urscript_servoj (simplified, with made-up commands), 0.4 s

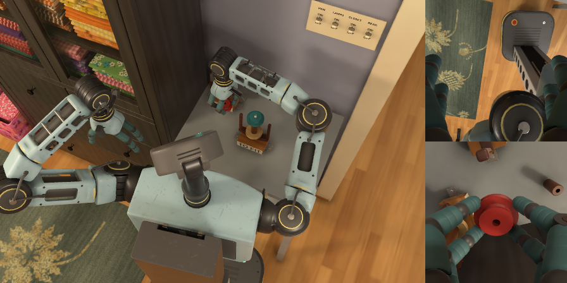R joints 106 9 -92 80 105 -92 -80, 460 30 170, 1 1 -100, -88 48 0, 32, tips 20 -23 130, 19 25 131, -19 22 131, -19 -22 131. L joints 51 134 7 134 -22 106 -55, 178 275 327, 0 0 -100, 0 -100 0, 112, tips 19 66 131, 19 -66 131, -19 -66 131, -19 66 131. Torso joints 604. Base. Camera -312 -171 1361, 46 15 -88, 24 -97 -4
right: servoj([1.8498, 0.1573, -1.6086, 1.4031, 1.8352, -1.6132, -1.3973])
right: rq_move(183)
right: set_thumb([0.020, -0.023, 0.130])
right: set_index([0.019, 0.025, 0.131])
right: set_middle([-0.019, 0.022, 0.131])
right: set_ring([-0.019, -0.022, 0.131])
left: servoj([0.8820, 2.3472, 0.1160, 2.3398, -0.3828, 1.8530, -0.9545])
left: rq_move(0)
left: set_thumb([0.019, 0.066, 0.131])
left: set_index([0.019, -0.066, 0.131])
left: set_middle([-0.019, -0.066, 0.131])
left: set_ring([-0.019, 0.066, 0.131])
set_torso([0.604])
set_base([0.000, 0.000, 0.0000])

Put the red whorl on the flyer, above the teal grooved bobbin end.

right: servoj([1.8903, 0.3174, -1.5323, 1.5835, 1.8729, -1.7020, -1.9640])
right: rq_move(216)
right: set_thumb([0.019, -0.012, 0.127])
right: set_index([0.019, 0.005, 0.125])
right: set_middle([-0.019, 0.005, 0.125])
right: set_ring([-0.019, -0.004, 0.124])
left: servoj([0.8814, 2.3476, 0.1168, 2.3390, -0.3834, 1.8538, -0.9549])
set_base([0.000, 0.000, 0.0001])
